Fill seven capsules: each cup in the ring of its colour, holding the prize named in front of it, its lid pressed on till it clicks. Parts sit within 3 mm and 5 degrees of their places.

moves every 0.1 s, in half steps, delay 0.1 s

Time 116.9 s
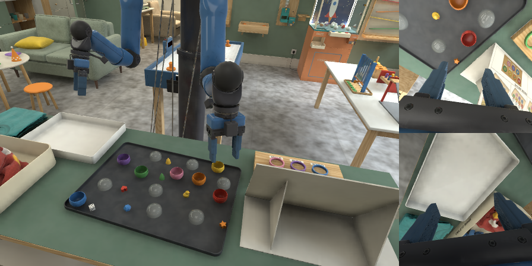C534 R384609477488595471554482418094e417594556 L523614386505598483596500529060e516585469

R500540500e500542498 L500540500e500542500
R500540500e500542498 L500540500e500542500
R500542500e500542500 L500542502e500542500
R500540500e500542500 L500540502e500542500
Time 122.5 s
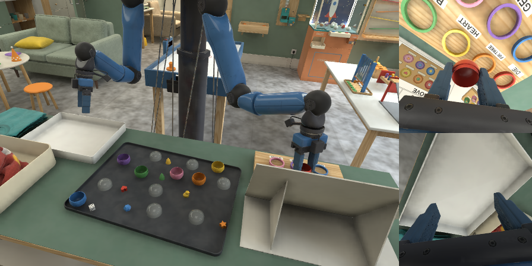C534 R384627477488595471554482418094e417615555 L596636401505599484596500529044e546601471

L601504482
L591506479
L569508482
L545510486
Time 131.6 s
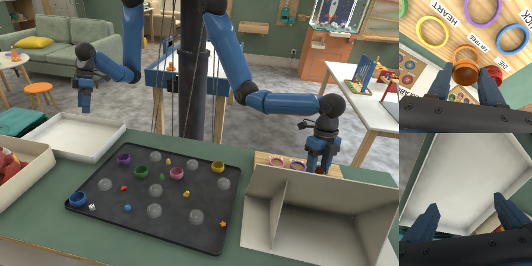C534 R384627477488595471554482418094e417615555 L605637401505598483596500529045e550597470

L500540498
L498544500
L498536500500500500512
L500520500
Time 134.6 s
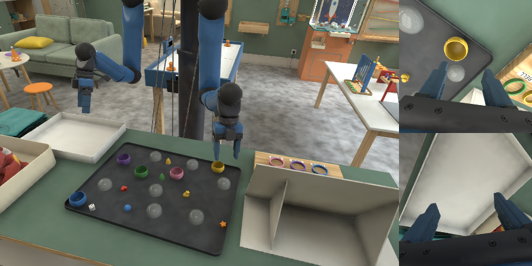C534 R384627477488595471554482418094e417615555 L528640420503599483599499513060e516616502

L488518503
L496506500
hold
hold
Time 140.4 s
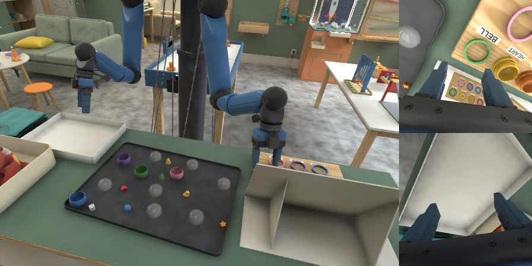C534 R384627477488595471554482418094e417615555 L559636406502599483599500512060e528610482

L390500506
L390500506
L389500508
L389500508
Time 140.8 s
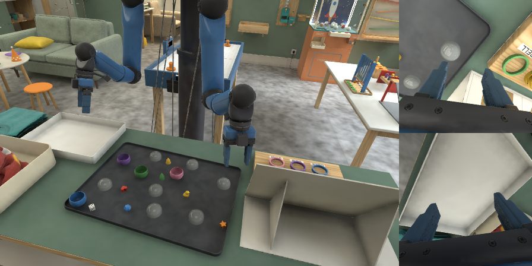C534 R384627477488595471554482418094e417615555 L535635407503599483599499512060e520613487

L390500506
L389500508
L389500508
L390500506
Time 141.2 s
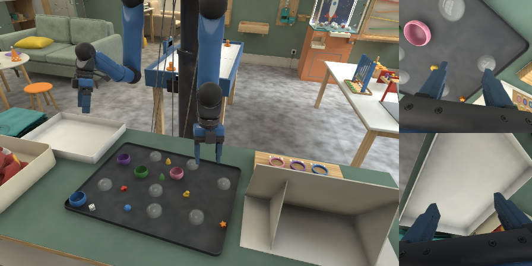C534 R384627477488595471554482418094e417615555 L510636409503599483599499512060e513614490

L390500506
L390500506
L390502506
L389506508
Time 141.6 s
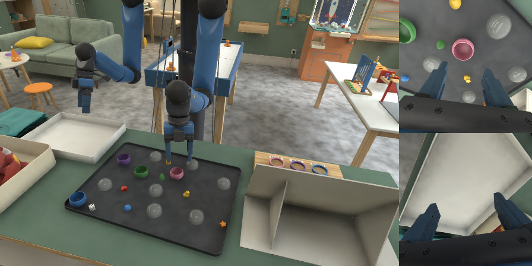C534 R384627477488595471554482418094e417615555 L486636410503599483599499512060e507613489

L391510508
L395520506
L404526505
L434532502
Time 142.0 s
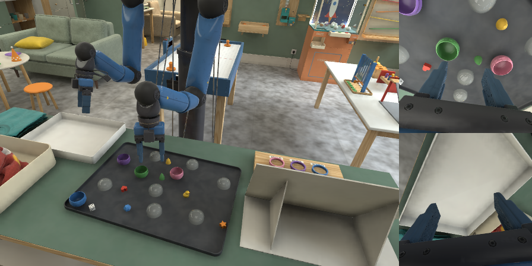C534 R384627477488595471554482418094e417615555 L463639412503599483599499512060e499612486

L464532500
L486520501
L496506500
hold
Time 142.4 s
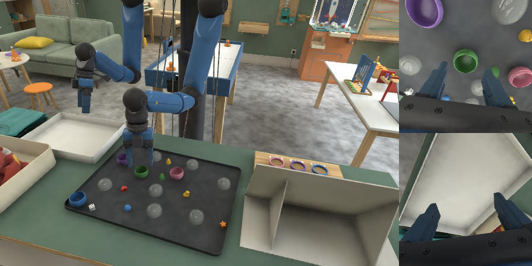C534 R384627477488595471554482418094e417615555 L455644412502599483599500512060e496611485

hold
L500518500
L498536500
L500540500
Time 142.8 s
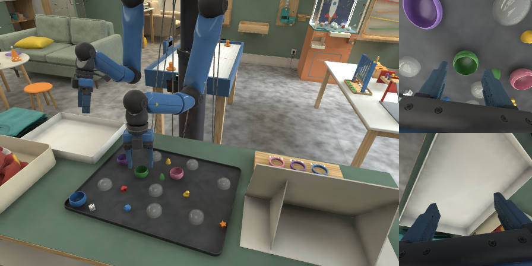C534 R384627477488595471554482418094e417615555 L455647412502599483599500512060e497611486

L500532500
L500518502
hold
hold
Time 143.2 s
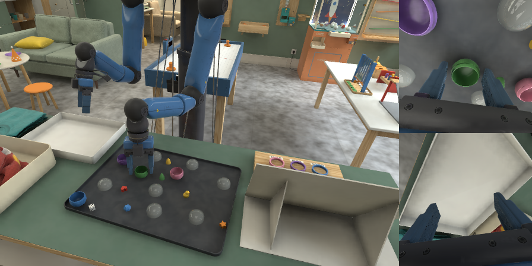C534 R384627477488595471554482418094e417615555 L455653412502599483599500512060e497612487

L500498500500500500475
hold
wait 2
L500500500
hold
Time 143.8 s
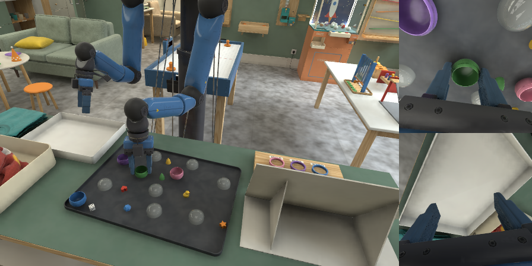C534 R384627477488595471554482418094e417615555 L455653412502599483599500512047e497612487

hold
hold
L502478500
L508456498
L530440498498500500500
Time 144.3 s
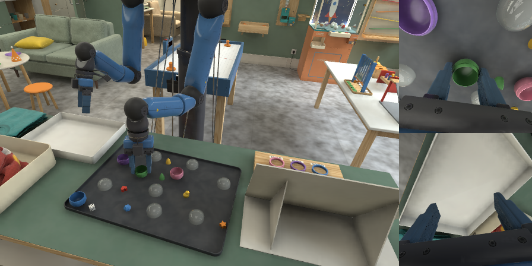C534 R384627477488595471554482418094e417615555 L455651412502599483599500512045e497612487

L556436499
L578446500498500502500
L592462499
L600476498
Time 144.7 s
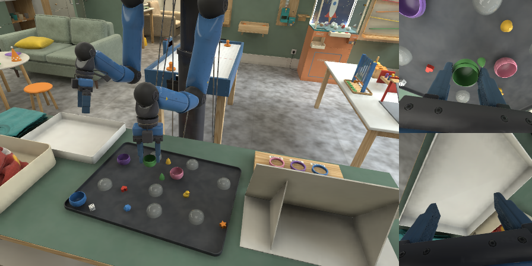C534 R384627477488595471554482418094e417615555 L466638412501598481599501512045e501612487

L602486496498500498500
L602492496
L602496498
L604498498
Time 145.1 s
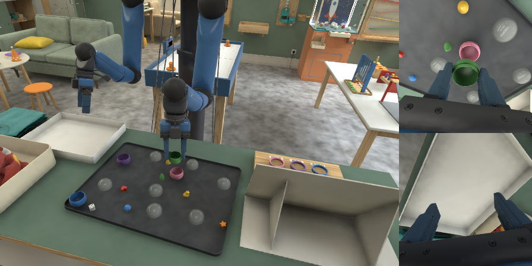C534 R384627477488595471554482418094e417615555 L488634411501598480599502511045e508614491

L604500498
L604500498
L602500498500498496500
L602500496
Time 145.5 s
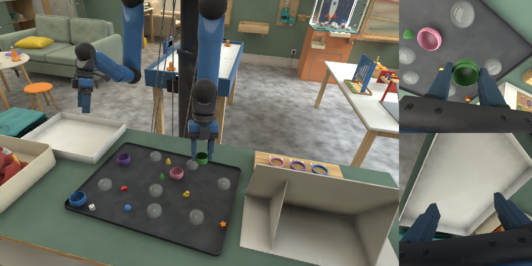C534 R384627477488595471554482418094e417615555 L511634411501598480599502511045e513615493

L602500496
L602500496
L602502498
L602502498500500498500
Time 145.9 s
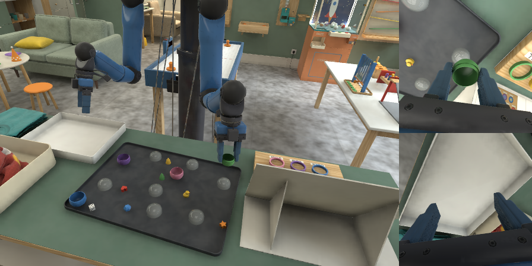C534 R384627477488595471554482418094e417615555 L533634410502598481599500512045e518614491

L602502496502500498500
L598506497
L590508497502500498500
L568510498502500500500
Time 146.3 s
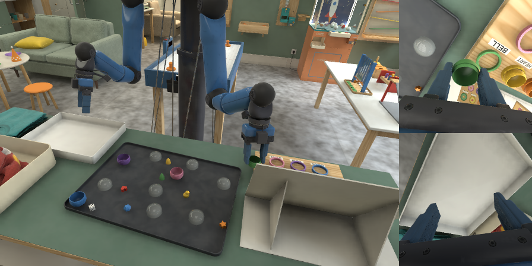C534 R384627477488595471554482418094e417615555 L556635410502598482599500512045e525612487

L544510498502500500500
L520506499
L504502500
hold
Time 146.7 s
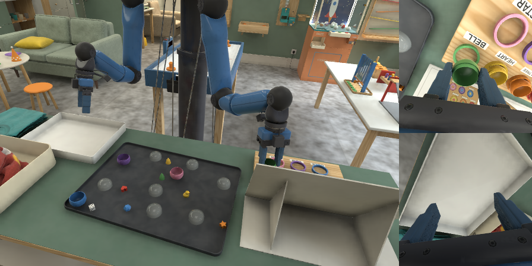C534 R384627477488595471554482418094e417615555 L566637410502598483599500512045e529611484

hold
L500522500
L500542500
L500544500
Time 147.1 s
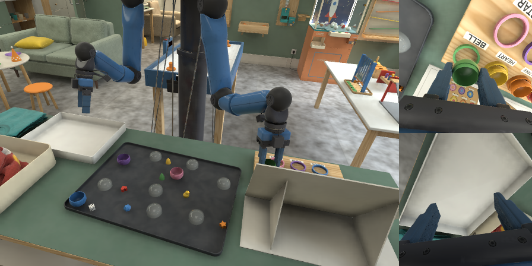C534 R384627477488595471554482418094e417615555 L566639410502599483599500512045e529611484

L500536500500500500512
L500520500
hold
L500500500
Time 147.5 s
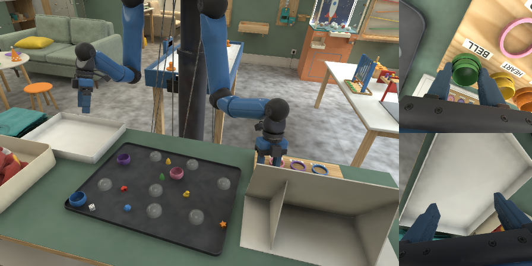C534 R384627477488595471554482418094e417615555 L566647410502599483599500512045e528612486

hold
hold
hold
hold
L500478500
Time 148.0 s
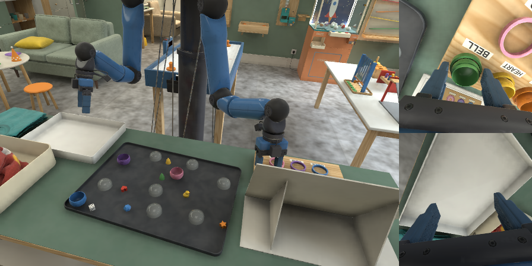C534 R384627477488595471554482418094e417615555 L566647410502599483599500512057e528612486

L496460500
L476456495500504500500
L450464491500510500503
L423474486498514500500
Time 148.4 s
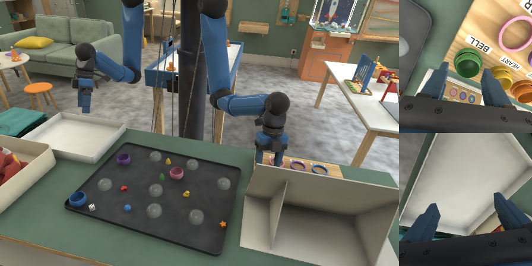C534 R384627477488595471554482418094e417615555 L564640409502599483599500511057e528611485

L405484481498516500500
L397490480498516500500
L399494480498518502500
L399496480498520502500
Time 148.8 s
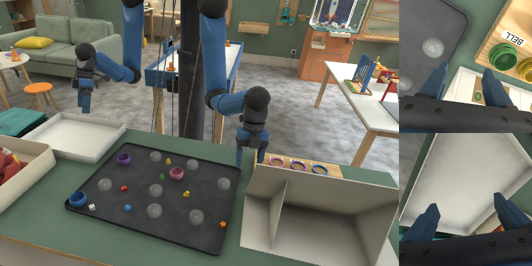C534 R384627477488595471554482418094e417615555 L545636405501598481600499499060e522612485

L397498478496520502500
L397500478496520502500
L397500480498520502500
L397498480498522502500
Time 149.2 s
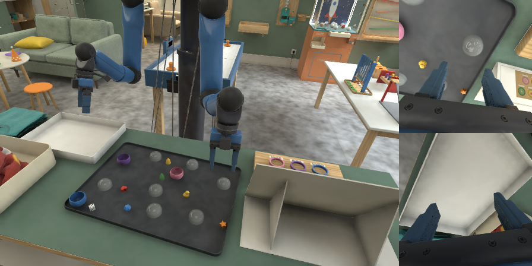C534 R384627477488595471554482418094e417615555 L522636401497598480599500484060e517612484

L397498478496522502500
L399500478496522502500
L399500480498522502500
L397498480498522502500
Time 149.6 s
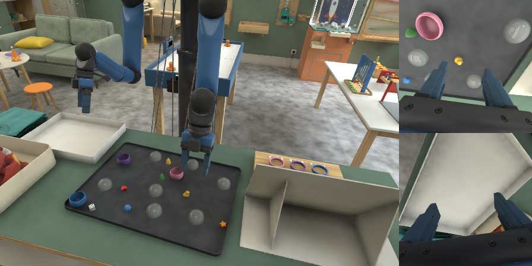C534 R384627477488595471554482418094e417615555 L500636396493597478595500468060e511611481

L397500480496522502500
L397500478496522504500
L397498480498522504500
L397498480498522502500
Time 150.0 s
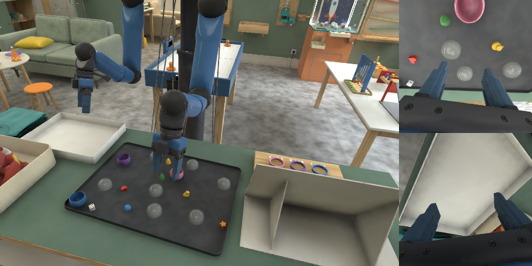C534 R384627477488595471554482418094e417615555 L477636391489597478588500453060e504608476

L397498480498522502500
L397498478496520504500
L397500478496520504500
L399500480498520502500
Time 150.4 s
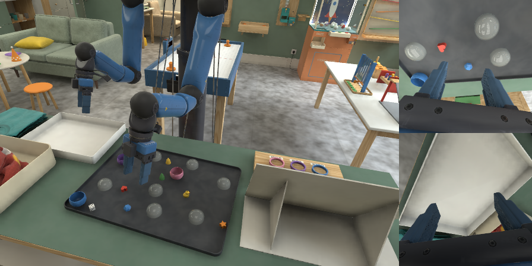C534 R384627477488595471554482418094e417615555 L454636386484596479579500439060e495603469

L399502480498520502500
L397506480498518504500
L399510478498518504500
L405516479498518504500
